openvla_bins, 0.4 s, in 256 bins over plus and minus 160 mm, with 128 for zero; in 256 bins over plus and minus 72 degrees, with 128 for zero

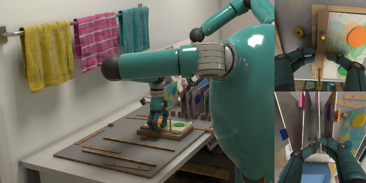R 279 -39 1989, -1 96 29, -94 -11 32, 0, tips 0 -7 144, 12 6 146, -12 6 146. L 95 160 1730, 8 96 25, 53 -25 81, 27, tips 0 23 130, 12 -21 131, -12 -21 131. Base. Camera 655, -7 -96 -26

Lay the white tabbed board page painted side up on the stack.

126 103 121 128 128 128 0 128 128 128 128 128 128 128 128 128 127 112 124 128 128 128 55 128 128 128 128 128 128 128 128 128 128 128 128
